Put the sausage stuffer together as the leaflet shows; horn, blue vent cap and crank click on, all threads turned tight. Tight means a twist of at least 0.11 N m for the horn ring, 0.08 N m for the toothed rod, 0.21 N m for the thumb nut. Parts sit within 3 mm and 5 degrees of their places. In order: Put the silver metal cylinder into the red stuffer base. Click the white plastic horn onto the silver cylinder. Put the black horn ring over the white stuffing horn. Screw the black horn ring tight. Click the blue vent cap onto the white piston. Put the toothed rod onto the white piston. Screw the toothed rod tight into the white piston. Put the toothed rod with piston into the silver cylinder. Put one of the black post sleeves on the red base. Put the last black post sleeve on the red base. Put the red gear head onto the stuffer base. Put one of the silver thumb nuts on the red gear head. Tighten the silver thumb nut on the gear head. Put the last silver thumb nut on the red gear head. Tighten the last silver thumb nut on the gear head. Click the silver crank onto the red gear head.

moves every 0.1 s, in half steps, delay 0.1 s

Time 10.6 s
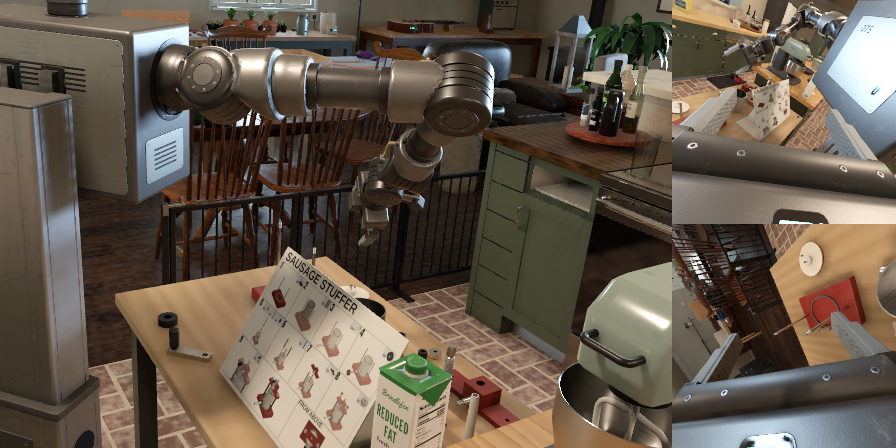C521 R525635618486564576516577438110e547555515 L378585633586507450452482414110e274610630

R547502526488502493500
R538504524488500493500
R535508527485500490500
R531510527477500486500
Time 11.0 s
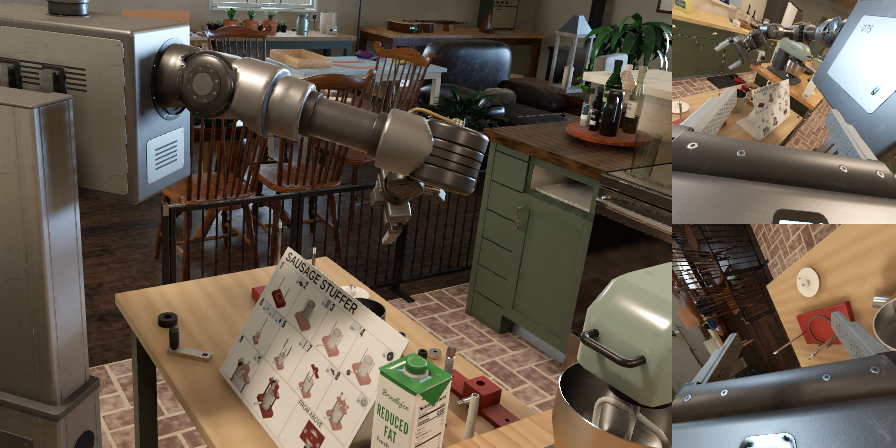C521 R535636623489570571519571433110e545575515 L378584632586507450452482414110e274609630

R521512517470500482500
R506510500465498479500
R490510486463498479500
R479510477463498479500e502514579
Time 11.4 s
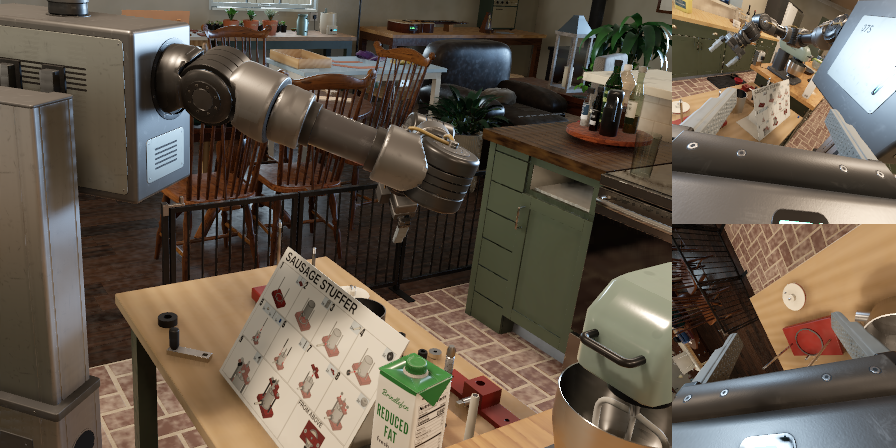C521 R538638626498583556527554420110e545582528 L378585633586507450452482414110e274609630

R475516470463498479500e503504576
R472528460463498481500e504492565
R469540451464496483500e507476554
R469558434466498485500e507472538
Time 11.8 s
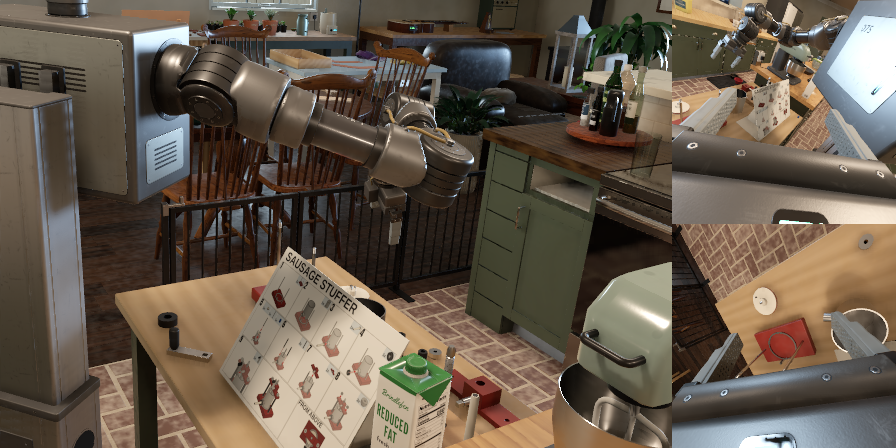C521 R533642620508593535533530411110e546581541 L378585633586507450452482414110e274610630

R467572420471498487500e501484525
R462586411474498489500e500496515
R464588412477498492500e499500511
R470586423481498493500e498502513
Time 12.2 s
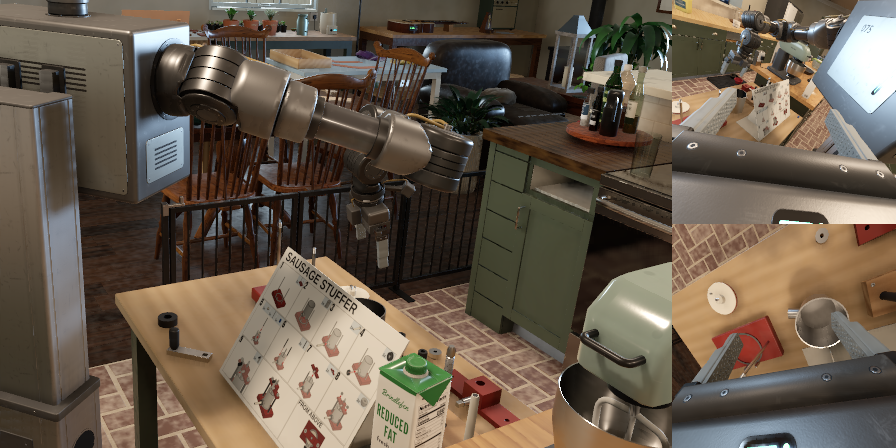C521 R527656605516597517537510408110e546579544 L378585633586507450452482414110e274610630

R477582436484498494500e498504515
R488570458489498497500e496504516
R499552482e496506509
R503530497
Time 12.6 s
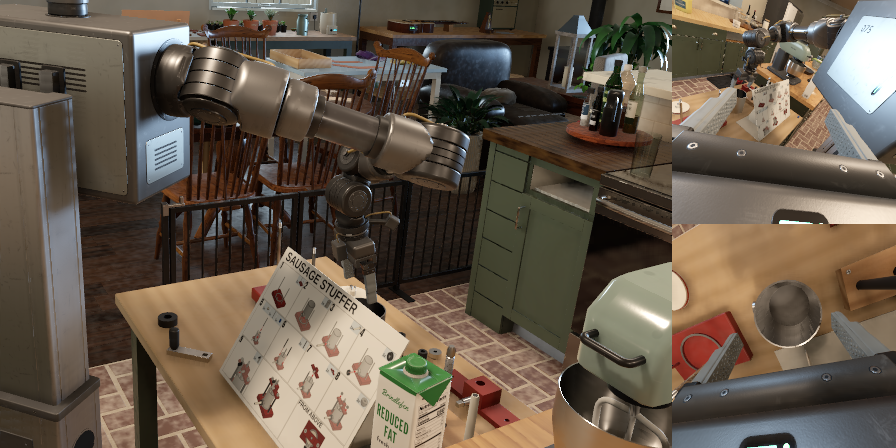C521 R523671595519598508538500407110e546580547 L378584633586507450452482414110e274609630

R502514499500500500500
hold
hold
hold
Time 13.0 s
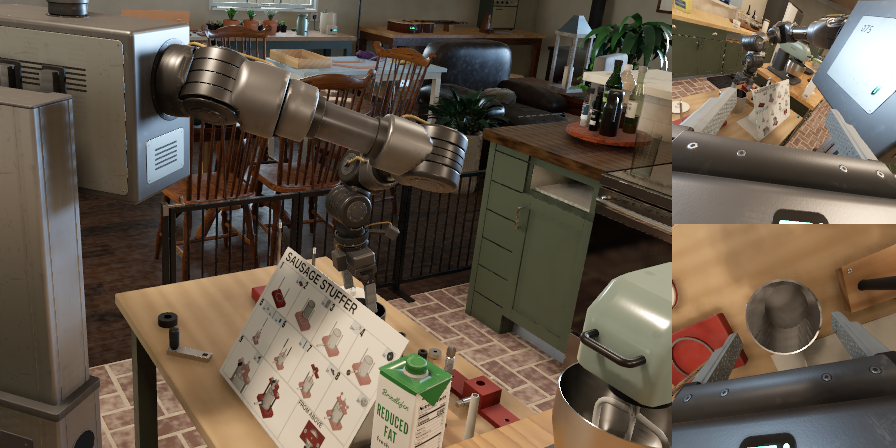C521 R523674595519598508538500407110e546581547 L378585633586507450452482414110e274610630

R501512502
R503526503
R507540504
R509546504
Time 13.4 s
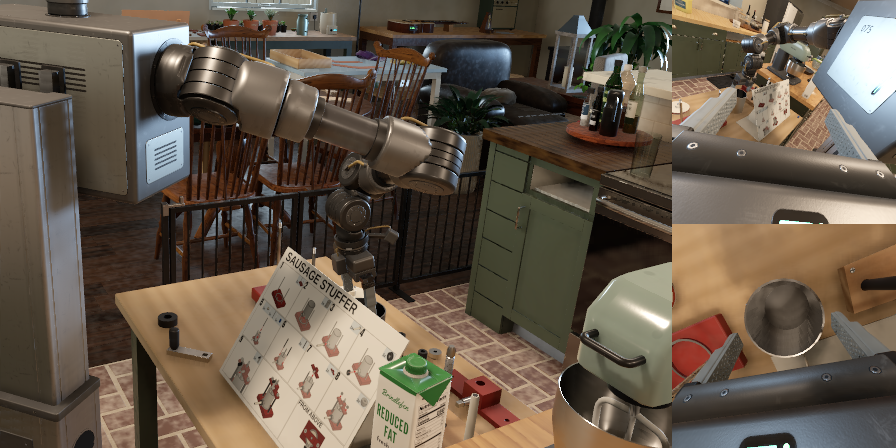C521 R524678595519598508538500407110e545582547 L378585633586507450452482414110e274610630

R509550504
R507548504
R507542502
R507534502
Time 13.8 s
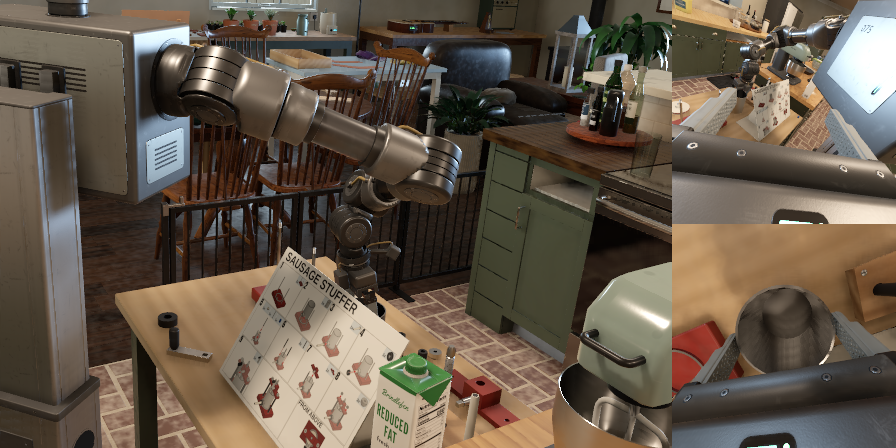C521 R526687596519598508538500407110e544587547 L378585633586507450452482414110e274610630

R504520501
hold
hold
hold
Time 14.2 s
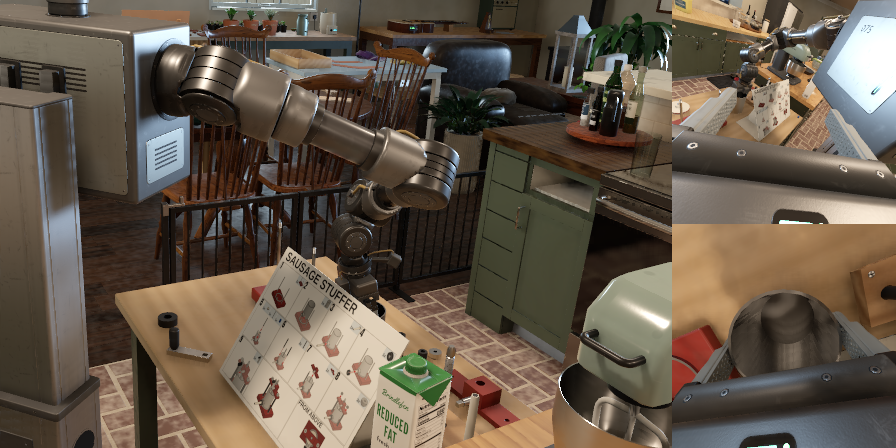C521 R526690596519598508538500407110e543588547 L378585633586507450452482414110e274610630

R500500500500500500460
R500500500500500500460
R500500500500500500460
R498500501500500500490
R498496501500500500490
R498480501500500500490
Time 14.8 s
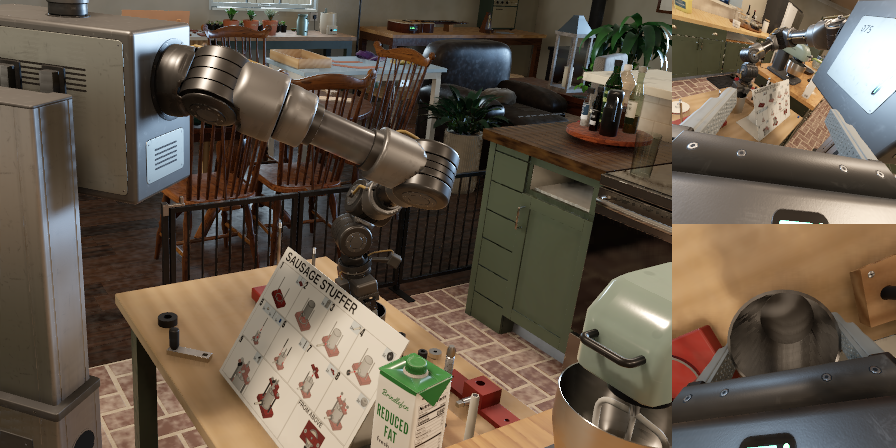C521 R526690596519598508538500407103e543588547 L378585633586507450452482414110e274610630

R499460504
R499440525501490502500
R498434551499476502500
R495446585497458503500
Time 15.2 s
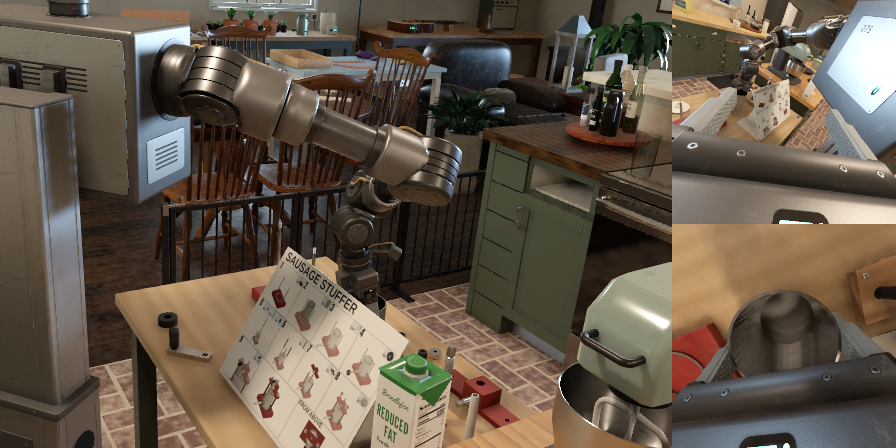C521 R526683599518598508541500409103e544584549 L378584633586507450452482414110e274610630

R494468608495446504500
R494480624495440504500
R495482626495438504500e475496593
R490480626497436503500e471492594
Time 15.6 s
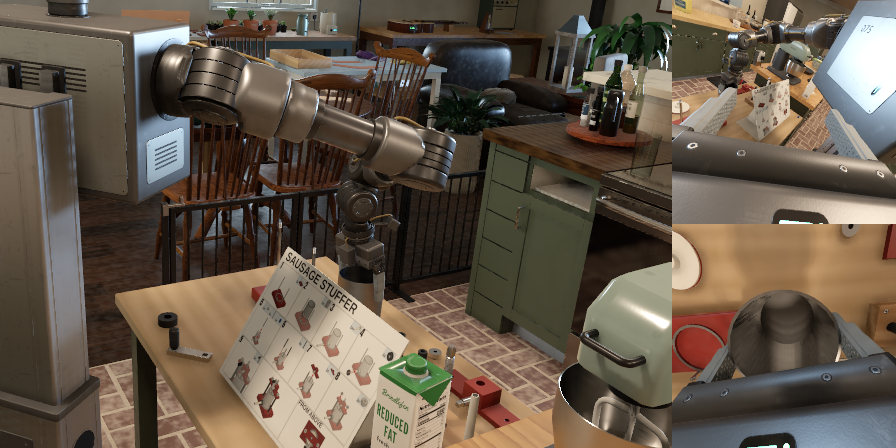C521 R525677619512599509570498429103e541584564 L378585633586507450452482414110e274609630

R484480619499432504500e468490590
R472480604501430504500e469488580
R459478589503426503500
R444478566503426503500
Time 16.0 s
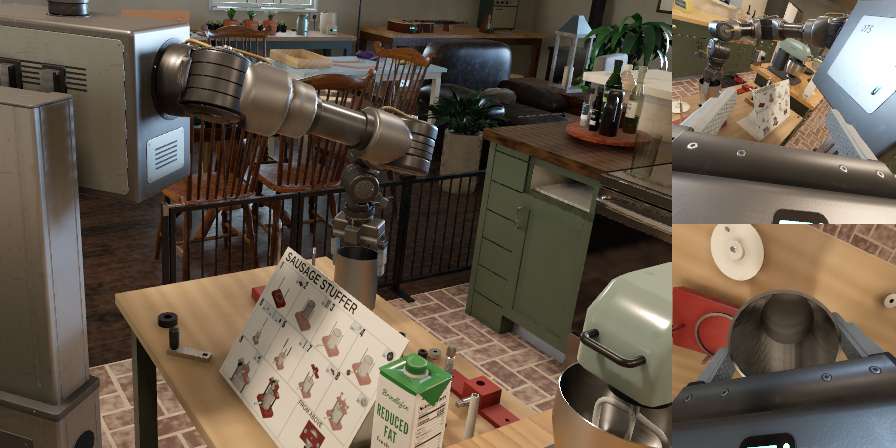C521 R522674641505599512595500467103e535582580 L378585633586507450452482414110e274609630

R432478547503426503500
R417480524503426503500
R408480506505424503500
R400480493505426503500
